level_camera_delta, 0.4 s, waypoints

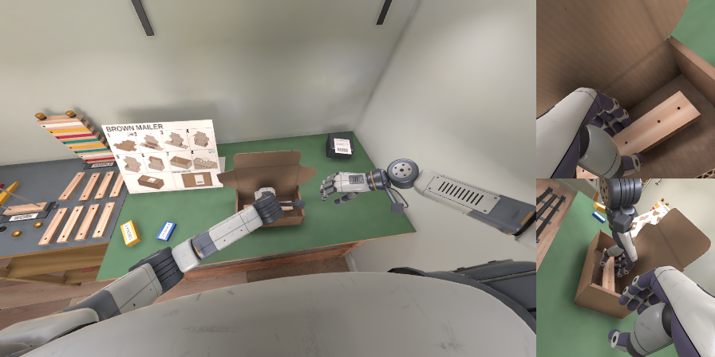R 224 559 310, -25 97 4, -95 -26 18, 35, tips 15 22 125, 21 72 125, 4 72 125, -13 72 122, -27 74 109. L 7 663 335, 0 100 0, 8 0 -100, 35, tips 15 -19 124, 21 -70 126, 4 -70 126, -13 -69 122, -28 -65 109. Base. Head -9 54. Camera 704, 0 81 58, 100 0 0

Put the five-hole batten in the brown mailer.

R500500500501500500500t500499500i500501500m501500500r500500500l500500500 L501522500500500500486t499486497i501507498m499504498r500503499l500500500 B500500500 E500500
